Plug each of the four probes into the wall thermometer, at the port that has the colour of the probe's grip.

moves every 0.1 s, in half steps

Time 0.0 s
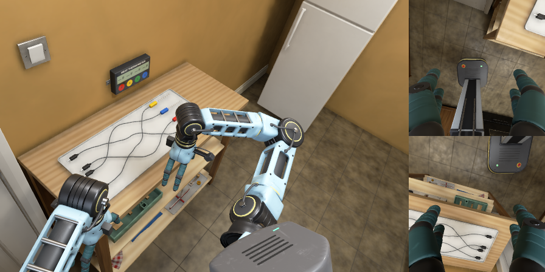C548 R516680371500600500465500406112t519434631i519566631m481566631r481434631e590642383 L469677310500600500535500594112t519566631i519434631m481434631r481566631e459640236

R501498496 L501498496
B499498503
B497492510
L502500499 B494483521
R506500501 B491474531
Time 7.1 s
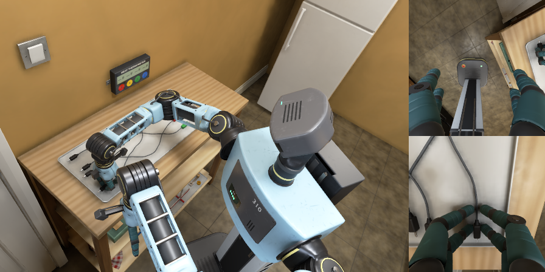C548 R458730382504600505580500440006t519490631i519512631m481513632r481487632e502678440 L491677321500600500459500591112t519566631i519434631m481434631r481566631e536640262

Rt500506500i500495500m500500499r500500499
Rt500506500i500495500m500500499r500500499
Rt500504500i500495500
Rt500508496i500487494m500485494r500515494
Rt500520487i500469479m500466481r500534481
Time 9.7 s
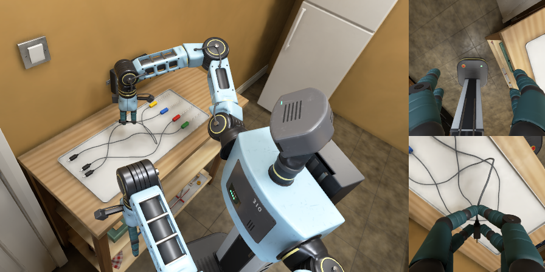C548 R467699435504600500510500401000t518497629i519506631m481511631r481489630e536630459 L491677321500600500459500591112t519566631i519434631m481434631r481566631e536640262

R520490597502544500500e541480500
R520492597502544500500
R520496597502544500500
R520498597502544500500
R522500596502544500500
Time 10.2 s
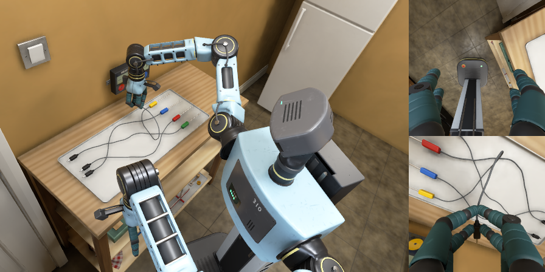C548 R471698456504600499479500402000t518497629i519506631m481511631r481489630e544626458 L491677322500600500459500591112t519566631i519434631m481434631r481566631e536640262

R522500598502544500500
R520502597501542502500
R516504596501542502500
R507520598501538502500
R496538596502530500500e464536512
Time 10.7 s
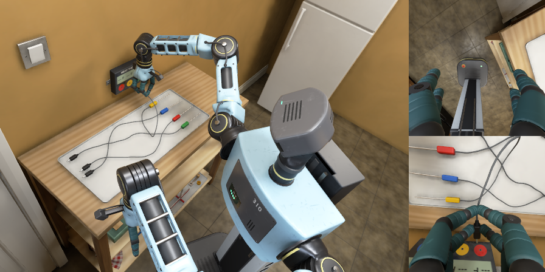C548 R474700480502600498446499416000t518497629i519506631m481511631r481489630e545626459 L491677321500600500459500591112t519566631i519434631m481434631r481566631e536640262

R482550576502518500500e454548514
R476550550
R482534522502502500500
R494516507
hold
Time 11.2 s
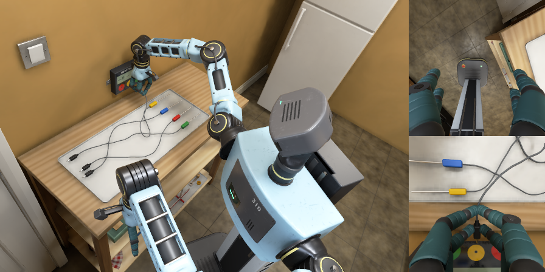C548 R470709489502600498441500419000t518497629i519506631m481511631r481489630e537633461 L491677322500600500459500591112t519566631i519434631m481434631r481566631e536640262

hold
hold
hold
R487496511
R476494521
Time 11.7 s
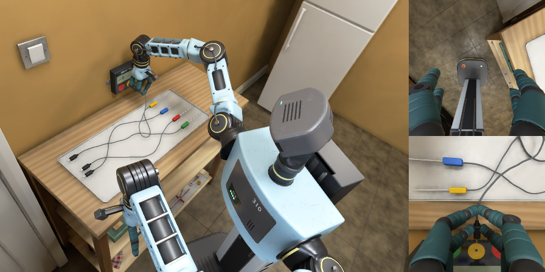C548 R469708491502600498441500419000t518497629i519506631m481511631r481489630e537634461 L491677321500600500459500591112t519566631i519434631m481434631r481566631e536640262

R476494521
R484498515
R490498508
R490498508
R488500507
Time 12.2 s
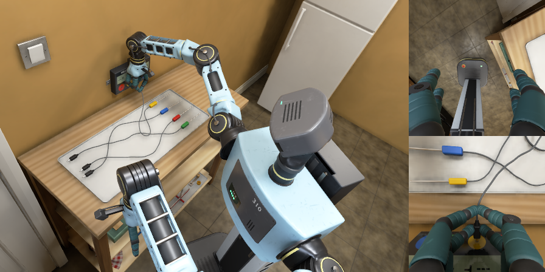C548 R465708494502600498441500419000t518497629i519506631m481511631r481489631e531638460 L491677321500600500459500591112t519566631i519434631m481434631r481566631e536640262

R485502511
R485504511
R485504511
R485504511
R487506511
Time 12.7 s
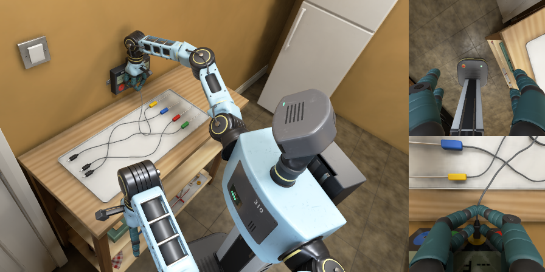C548 R463708495502600498441500419000t518497629i519506631m481511630r481489630e527642460 L492677321500600500459500591112t519566631i519434631m481434631r481566631e536640262

R490504508
hold
R490506508
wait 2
R498500501
R503498497
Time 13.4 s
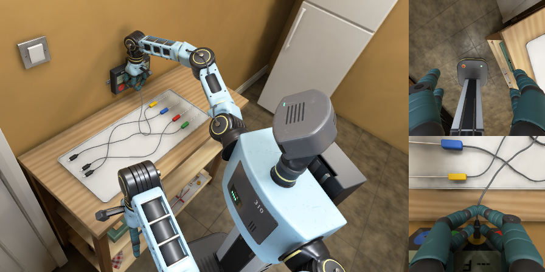C548 R463708495502600499441500419000t518497629i519506631m481511630r481489631e527642460 L492677321500600500459500591112t519566631i519434631m481434631r481566631e536640262

R503498497
R503498497
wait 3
Rt500529477i500457458r500546459
Rt500520485i500466472m500462473r500538473
Rt500501497i500490492m500485492r500515492
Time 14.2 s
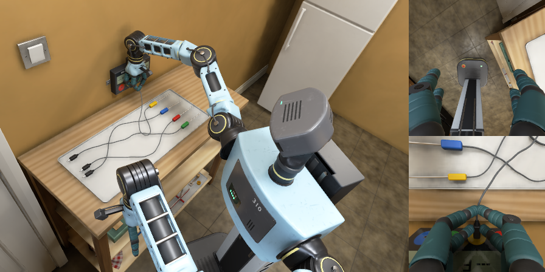C548 R463708495502600499441500419000t518497629i519506631m481511630r481489631e529640460 L491677322500600500459500591112t519566631i519434631m481434631r481566631e536640262

Rt500487501i500510500m500505500r500495500
R502498499t500485502i500514501m500508500r500493500
Rm500509500r500493500
Rt500494501i500508501r500494500
Rm500502501r500498501
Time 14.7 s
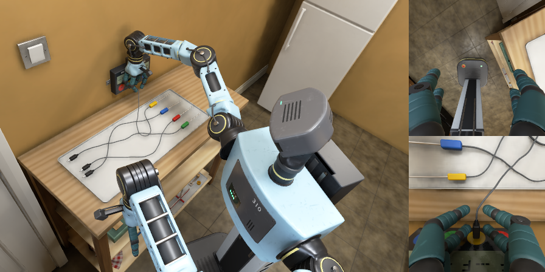C548 R463708495502600499441500419020t518481631i519518631m481519631r481481631e529640460 L491677321500600500459500591112t519566631i519434631m481434631r481566631e536640262

R505492497
R515468489r500501500
R527442480m500499500
R547432458500490500500
R561438436500480500500
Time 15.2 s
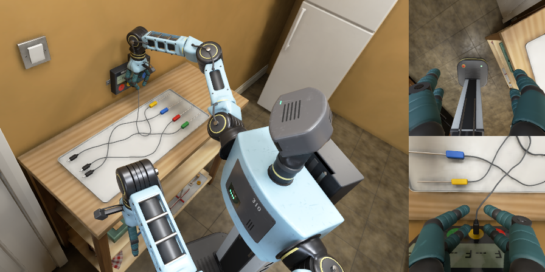C548 R467700492502600499442500418021t518481631i519519631m481519631r481481631e535633460 L491677322501600500459500591112t519566631i519434631m481434631r481566631e536640262

R547464415499468498500e563460496
R519488404499462498500
R489508401499456498500
R474516401499454498500
R468518400499454498500
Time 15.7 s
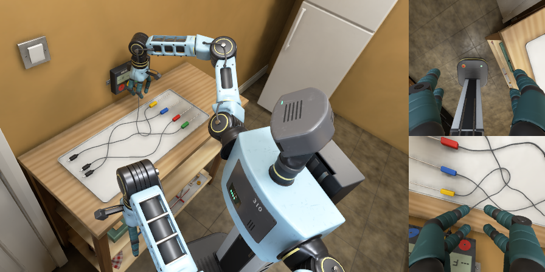C548 R470697471503600500469501405021t518481631i519519631m481519631r481481631e543628459 L491677322501600500459500591112t519566631i519434631m481434631r481566631e536640262

R470518402498456500500
R470518402498456500500
R469518404498454500500
R469518404498454500500
R468520404500456500500
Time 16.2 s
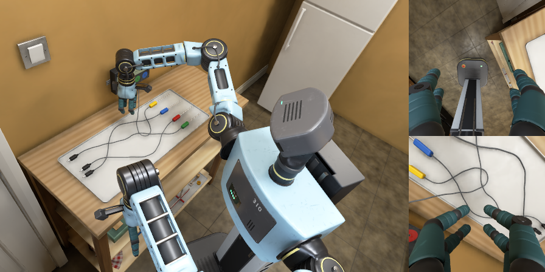C548 R462702450504600501504501400021t518481631i519519631m481519631r481481631e534632459 L491677321500600500459500591112t519566631i519434631m481434631r481566631e536640262

R468518402500456500500
R470518402500456500500
R469518404498454500500
R468518404498454500500
R468520404498456500500
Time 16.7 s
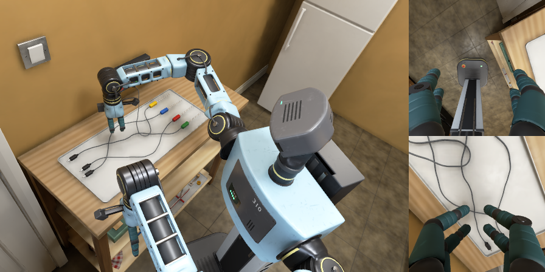C548 R454706428505600503539501408021t518481631i519519631m481519631r481481631e521645458 L491677321500600500459500591112t519566631i519434631m481434631r481566631e536640262

R469522404500456500500
R469526406500456500500
R471534407500456500500e435588445
R470546409500458500500
R472554411500460502500
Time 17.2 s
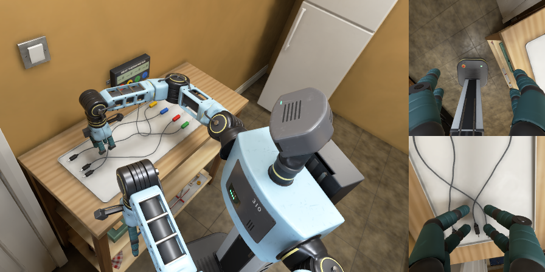C548 R447714407505600504568500427021t518481631i519519631m481519631r481481631e506667448 L491677322500600500459500591112t519566631i519434631m481434631r481566631e536640262

R475556422500472502500
R482550438500484502500
R490532465
R497514485
R503502497
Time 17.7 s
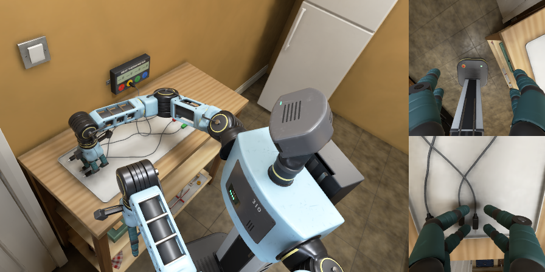C548 R442723394504600505577500437021t518481631i519519631m481519631r481481631e500675439 L491677321500600500459500591112t519566631i519434631m481434631r481566631e536640262

hold
hold
hold
hold
R502510500500502500500
R502522500
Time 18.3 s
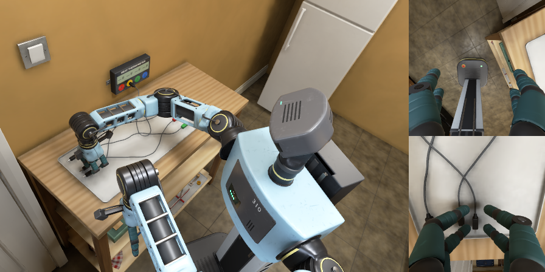C548 R442724394504600505577500436021t518481631i519519631m481519631r481481631e500675439 L491677321500600500459500591112t519566631i519434631m481434631r481566631e536640262

R502530499500502500500
R502528499
R502520499
R502512499t500504500i500496500m500495500r500505500
R502506499
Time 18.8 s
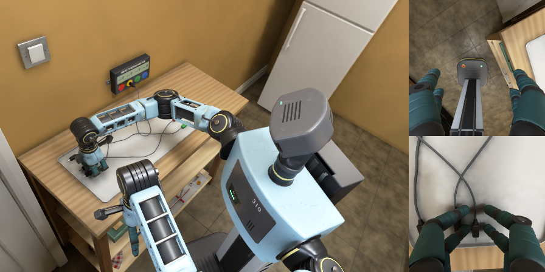C548 R442730394504600505576500436021t518482631i519518631m481518631r481482631e501677439 L491677321500600500459500591112t519566631i519434631m481434631r481566631e536640262

R504504499t500504500m500495500
Rt500504500i500496500m500495500r500505500
Rt500504500i500496500m500495500r500505500
Rt500504500i500496500m500499500r500499500
Rt500504501i500496501m500501500r500499500
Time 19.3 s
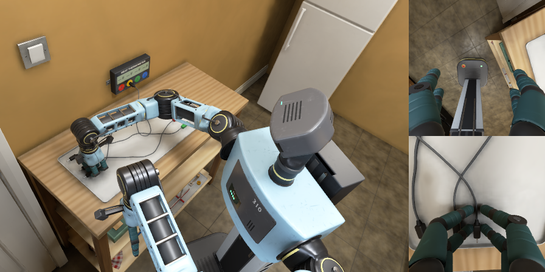C548 R442730394504600504576500436008t518488631i519512631m481513632r481487632e501677439 L491677321500600500459500591112t519566631i519434631m481434631r481566631e536640262

Rt500504500i500496500m500500499
Rt500505500i500496500
Rt500505500i500495500
Rt500505500i500495500
Rt500506500i500495500
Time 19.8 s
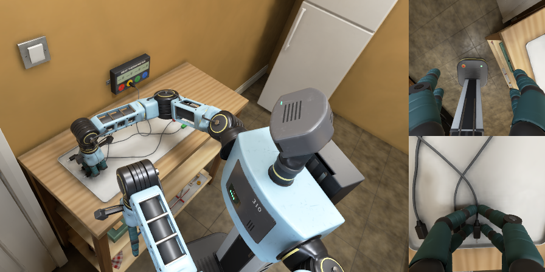C548 R442730394504600504576500436000t518494632i519508632m481514631r481486631e501677439 L491677321500600500459500591112t519566631i519434631m481434631r481566631e536640262

Rt500506499i500494499m500501500
Ri500492499
Rt500510495i500486493m500490496r500510496
Rt500523486i500467479m500470484r500530484
Rt500533475i500455459m500457467r500543467
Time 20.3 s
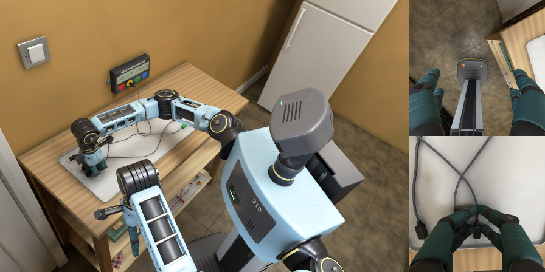C548 R442730394504600505576500436000t518496632i519507632m481512630r481488630e501677439 L491677321500600500459500591112t519566631i519434631m481434631r481566631e536640262

Rt500535471i500453452m500455461r500545460
Rr500544461
Rt500533473
hold
hold
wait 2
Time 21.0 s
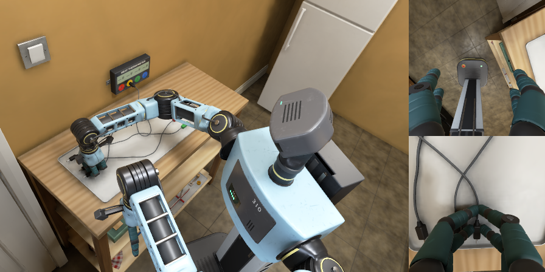C548 R442730394504600505576500436000t518498631i519506632m481511630r481489630e501677439 L491677321500600500459500591112t519566631i519434631m481434631r481566631e536640262

R505470505
R510438517500502500500
R519412540500508500500
R528404562500518500500
R537416585500530500500
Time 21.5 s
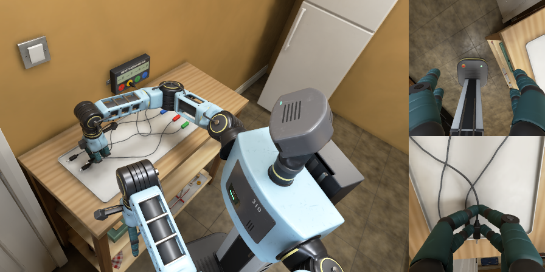C548 R446715402504600504572500430000t518498631i519506632m481511630r481489630e504670444 L491677321501600500459500591112t519566631i519434631m481434631r481566631e536640262

R544434599500540500500
R546448608500546500500
R548452610500546500500
R549456613500546500500
R549458613500548500500
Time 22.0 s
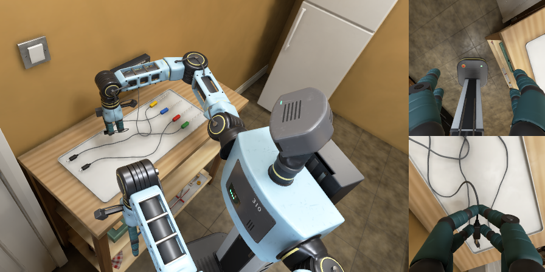C548 R456704427504600502544500410000t518498631i519506632m481511630r481489630e521646458 L491677322501600500459500591112t519566631i519434631m481434631r481566631e536640262

R549462613500548500500e578410510
R549468613500548500500e575434506
R551474615500546500500e569450502
R550480617502546500500
R551484615502546500500
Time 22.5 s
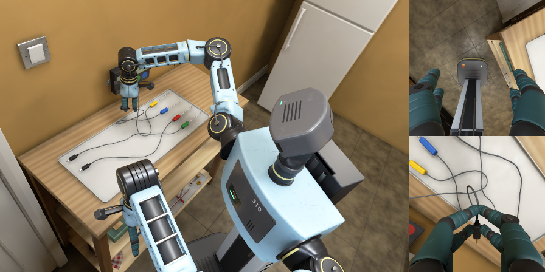C548 R466698453504600500508500400000t518498631i519506632m481511630r481489630e538630459 L491677322500600500459500591112t519566631i519434631m481434631r481566631e536640262

R551490615502546500500
R553494615500546500500
R552498617502546500500
R550500617502546500500
R550500617502546500500
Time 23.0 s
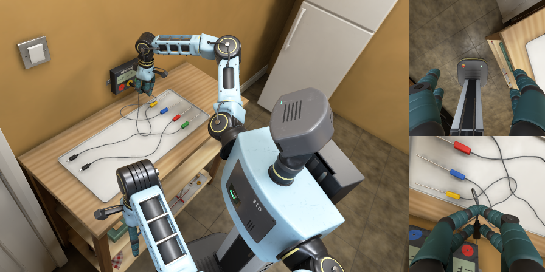C548 R477698480503600499472500404000t518498631i519506632m481511630r481489630e547626459 L491677322500600500459500591112t519566631i519434631m481434631r481566631e536640262

R551500615502546500500e507512506
R549504614502544500500e498520510
R537520614502538500500e478534513
R521538610502530500500
R498550586502518500500
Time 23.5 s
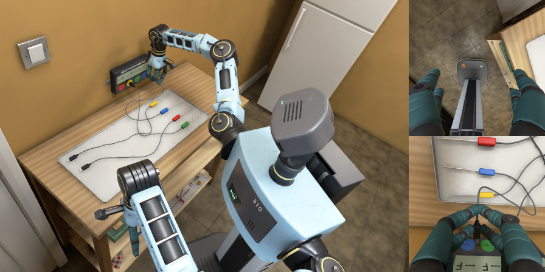C548 R485702506502600497444499417000t518498631i519506632m481511630r481489630e545631461 L491677322500600500459500591112t519566631i519434631m481434631r481566631e536640262

R482552557
R483536527
R492518508
hold
hold
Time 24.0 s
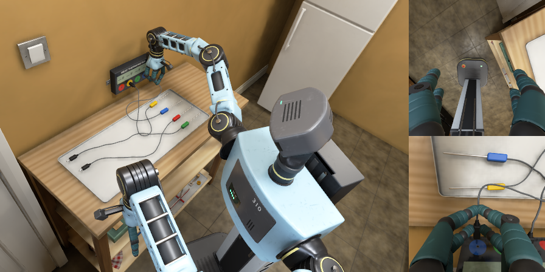C548 R482708512502600498443500418000t518498631i519506632m481511630r481489630e538638462 L491677321500600500459500591112t519566631i519434631m481434631r481566631e536640262

hold
hold
hold
hold
R497498497500502500500
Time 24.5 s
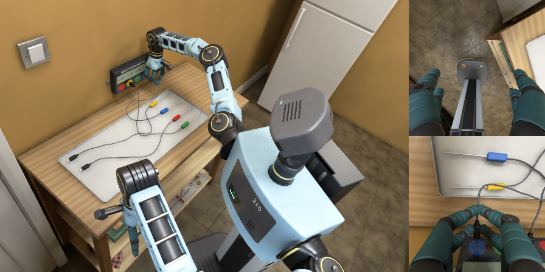C548 R482708511502600498443500418000t518498631i519506632m481511630r481489630e537638462 L491677322500600500459500591112t519566631i519434631m481434631r481566631e536640262

R492498500
R489500504
R490500506
R490500508
R490498508
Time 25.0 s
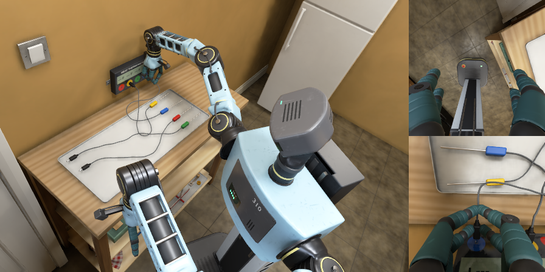C548 R479709513502600498442500419000t518498631i519506632m481511630r481489630e534640462 L491677322500600500459500591112t519566631i519434631m481434631r481566631e536640262

R490498508
R487500509
R485502511
R485504511
R485506511
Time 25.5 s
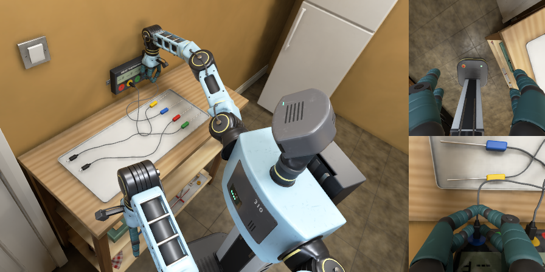C548 R477708514502600498442500418000t518498631i519506632m481511630r481489630e528644461 L492677321500600500459500591112t519566631i519434631m481434631r481566631e536640262

hold
R490508508
hold
hold
hold
R498502501
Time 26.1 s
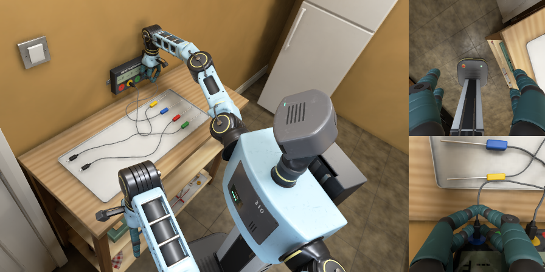C548 R477708515503600498442500418000t518498631i519507632m481511630r481489630e526646460 L492677321500600500459500591112t519566631i519434631m481434631r481566631e536640262

R503498495
R505498495
hold
hold
hold
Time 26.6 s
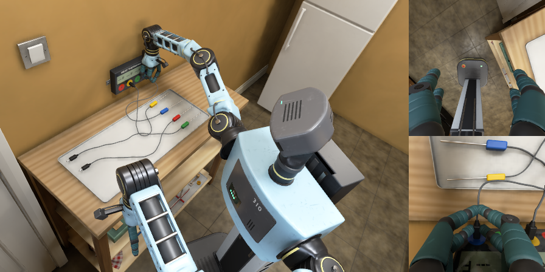C548 R477708514502600499442500419000t518498631i519506632m481511630r481489630e530643461 L491677322500600500459500591112t519566631i519434631m481434631r481566631e536640262

hold
Ri500454454m500457463r500544462
Rt500522483i500463469m500466475r500535474
Rt500500496i500490491m500489494r500512493
Rt500483500i500513498m500509500r500492500
R503498497t500481501i500517500m500512501r500489501
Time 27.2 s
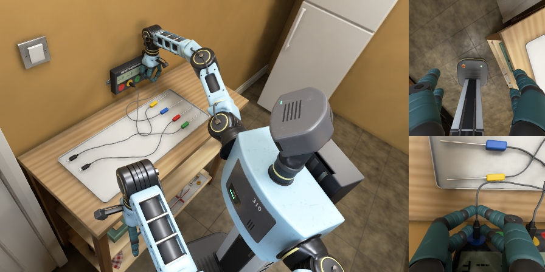C548 R477708514502600498442500418004t518489630i519509629m481513630r481486630e530642461 L491677322500600500459500591112t519566631i519434631m481434631r481566631e536640262

Rt500482501i500518501m500513501r500488501
Rt500492501i500510501m500508501r500492501
Rm500503500r500497500
R505492497t500501500r500501500
R515468489t500501500m500499500r500501500
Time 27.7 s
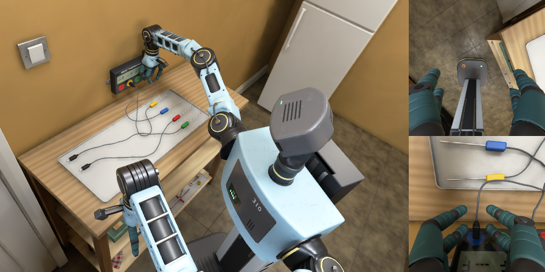C548 R477708514502600498442500418029t518477631i519522631m481523631r481477631e530642461 L491677321500600500459500591112t519566631i519434631m481434631r481566631e536640262

R528440476
R549428452500492500500
R557438427500482500500e596432492
R535464404500468500500e580448490
R499490391498460500500
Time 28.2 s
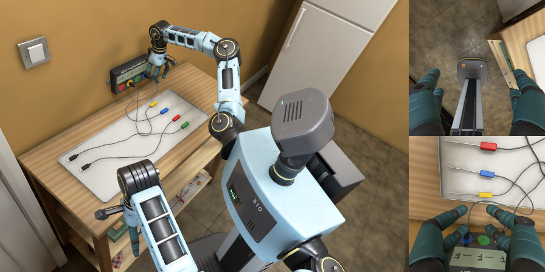C548 R485696500502600500453501412029t518478631i519522631m481522631r481478631e547629460 L492677321500600500459500591112t519566631i519434631m481434631r481566631e536640262

R467508387499454498500
R450518389499452498500
R446520390499452498500
R448518389498452500500
R450516389498454500500e466520506
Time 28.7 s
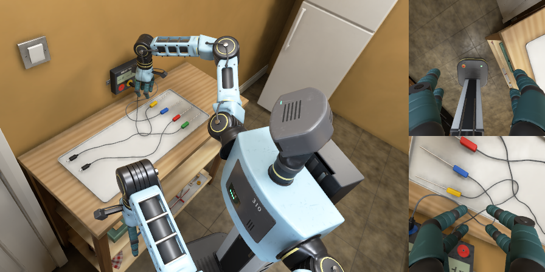C548 R474700475504600501488502401029t518478631i519522631m481522631r481478631e546627459 L491677322501600500459500591112t519566631i519434631m481434631r481566631e536640262

R450516391498454500500
R448518391498452500500
R448520391498452500500
R448518391498454500500
R448518393498454500500
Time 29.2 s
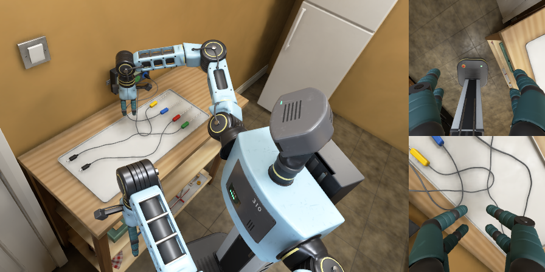C548 R462704451505600502525501403029t518478631i519522631m481522631r481478631e535633460 L491677321500600500459500591112t519566631i519434631m481434631r481566631e536640262

R448516393500454500500
R448518393500454500500
R450518391500454502500
R450520391498454501500
R449524393498454500500
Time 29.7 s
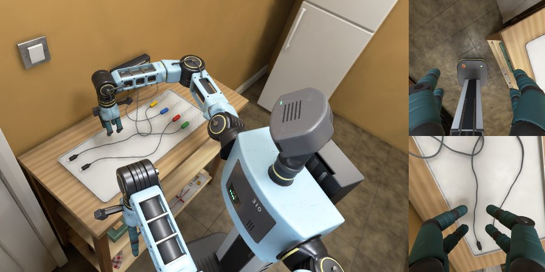C548 R449709426505600504559500419029t518478631i519522631m481522631r481478631e519650457 L491677322500600500459500591112t519566631i519434631m481434631r481566631e536640262

R449532395500454500500
R450546398500456500500e427596435
R454556401500460502500
R462558417500472502500
R472552436
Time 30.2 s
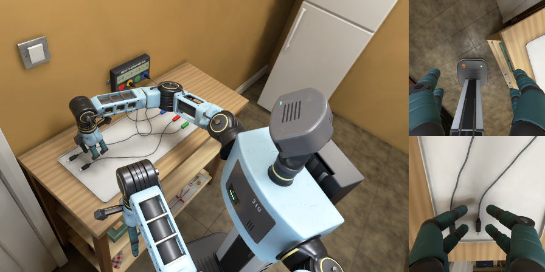C548 R438720405504600505580499440029t518478631i519522631m481522631r481478631e503670443 L491677321500600500459500591112t519566631i519434631m481434631r481566631e536640262

R484534463
R495516485
hold
hold
hold
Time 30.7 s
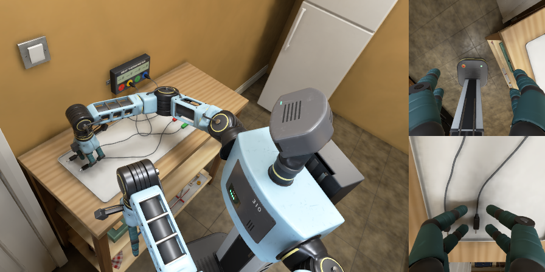C548 R437723402504600504580500440029t518478631i519522631m481522631r481478631e500673440 L491677322500600500459500591112t519566631i519434631m481434631r481566631e536640262

R502510499500506500500
R502522499500512500500
R502530499
R502530499502506500500t500505500i500496500m500496500r500505500
R502522499
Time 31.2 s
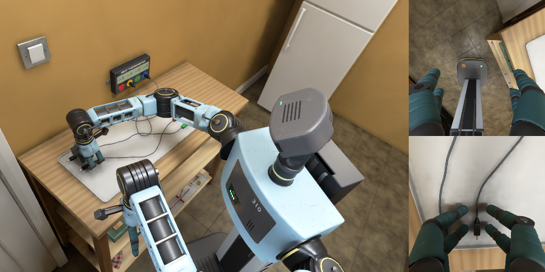C548 R437729402504600505577500436025t518480631i519521631m481521631r481479631e500675439 L491677322500600500459500591112t519566631i519434631m481434631r481566631e536640262

R502512499t500505500
R502504500t500505500i500496500m500496500r500505500
R502502500t500505500i500496500m500496500r500504500
Rt500505500i500496500r500504500
Rt500505500i500496500m500496500r500504500
